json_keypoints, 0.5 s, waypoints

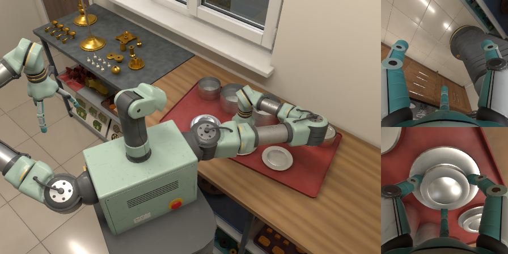R 215 -497 835, 0 0 -100, 65 76 0, 96, tips 0 -55 147, 49 28 146, -49 27 147. L 412 186 1117, 0 0 -100, 0 -100 0, 142, tips 0 82 147, 71 -41 147, -71 -41 147. Base. Camera -542 122 1919, 61 -30 -73, -44 -90 0
{"right": {"points": [214.9, -496.8, 955.0, 177.0, -541.0, 835.1, 252.5, -453.0, 834.9], "thumb": [0.0, -55.5, 146.7], "index": [49.3, 28.0, 146.5], "middle": [-48.5, 27.2, 146.6]}, "left": {"points": [412.4, 185.6, 1236.6, 412.1, 104.5, 1116.6, 412.1, 266.6, 1116.5], "thumb": [0.0, 82.0, 146.6], "index": [71.1, -41.0, 146.5], "middle": [-71.1, -41.0, 146.5]}, "base": [0.0, 0.0, 0.000]}

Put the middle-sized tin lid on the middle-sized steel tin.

{"right": {"points": [202.7, -526.0, 1024.5, 169.4, -564.2, 904.6, 235.9, -487.9, 904.5], "thumb": [0.0, -29.0, 142.5], "index": [14.3, 9.0, 139.5], "middle": [-13.9, 8.6, 138.8]}, "left": {"points": [412.2, 185.6, 1236.6, 412.1, 104.5, 1116.7, 412.0, 266.6, 1116.5]}, "base": [-0.1, 0.1, 0.000]}
